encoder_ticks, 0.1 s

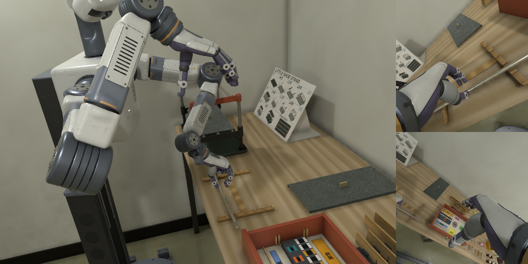R joints 81 72 -27 119 -85 103 -151, 411 -325 1354, 5 3 -100, 95 29 6, 96, tips 15 -12 123, 21 106 124, 4 106 125, -13 107 122, -28 104 102. L joints 76 8 -123 110 -146 88 -47, 410 -4 863, 0 0 -100, -97 -23 0, 22, tips 15 -29 124, 24 -65 125, 6 -66 125, -10 -40 66, -21 -39 59. Torso joints 799. Base. Camera 453 -1037 1572, -9 90 -42, 99 5 -11
2969,2870,1746,3402,1085,3224,324,96,15,-12,123,21,106,124,4,106,125,-13,107,122,-28,104,102,2913,2138,652,3296,384,3050,1514,22,15,-29,124,24,-65,125,6,-66,125,-10,-40,66,-21,-39,59,799,0,0,2048

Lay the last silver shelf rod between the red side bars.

2968,2871,1746,3402,1086,3223,324,96,15,-12,123,21,106,124,4,106,125,-13,107,122,-28,104,102,2909,2137,649,3290,379,3046,1516,22,15,-29,124,23,-65,125,7,-66,126,-10,-40,65,-21,-39,59,799,0,0,2048
